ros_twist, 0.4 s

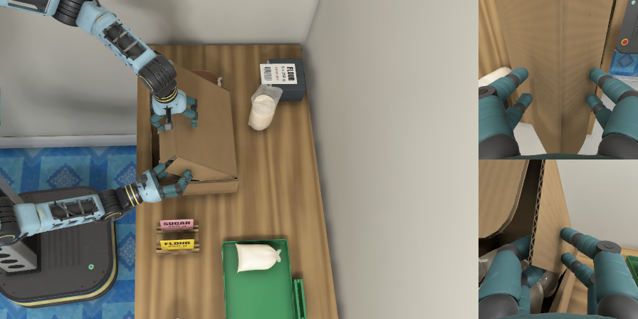R 509 -67 159, 96 28 9, 28 -96 3, 5, tips 18 -11 131, 19 10 131, -19 11 131, -19 -10 131. L 502 57 235, 18 -2 -98, -98 8 -19, 71, tips 18 44 131, 19 -43 131, -19 -43 131, -19 46 131. Base. Camera 457 -600 1465, 14 39 -91, 98 -15 9

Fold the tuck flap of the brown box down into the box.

right_twist: {linear: {x: 0.000, y: 0.001, z: 0.000}, angular: {x: 0.00, y: 0.00, z: 0.00}}
right_gripper: {position: 0.014}
right_thumb: {thumb_x: 0.000, thumb_y: -0.004, thumb_z: 0.000}
right_index: {index_x: 0.000, index_y: 0.009, index_z: 0.000}
right_middle: {middle_x: 0.000, middle_y: 0.006, middle_z: 0.000}
right_ring: {ring_x: 0.000, ring_y: -0.004, ring_z: 0.000}
left_twist: {linear: {x: 0.000, y: 0.001, z: 0.000}, angular: {x: 0.00, y: 0.00, z: 0.00}}
left_gripper: {position: 0.061}
left_thumb: {thumb_x: -0.001, thumb_y: -0.010, thumb_z: -0.001}
left_index: {index_x: 0.000, index_y: 0.021, index_z: 0.000}
left_middle: {middle_x: 0.000, middle_y: 0.020, middle_z: 0.000}
left_ring: {ring_x: 0.000, ring_y: -0.018, ring_z: 0.000}
cmd_vel: {linear: {x: 0.000, y: 0.000}, angular: {z: 0.000}}
